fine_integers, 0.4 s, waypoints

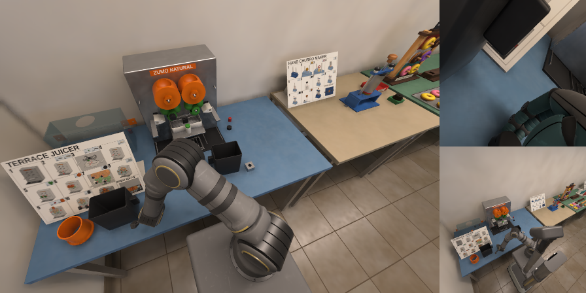R 377 281 14, 1 0 -100, 100 -6 1, 25, tips 13 20 104, 18 57 106, 3 58 105. Base. Camera 11 132 785, 60 -23 -77, -36 -93 0
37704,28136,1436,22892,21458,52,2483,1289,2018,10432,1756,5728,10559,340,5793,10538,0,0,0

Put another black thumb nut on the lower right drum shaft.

37664,28146,3382,22893,21459,52,997,1279,2619,10344,1799,5288,10468,346,5433,10431,0,0,0
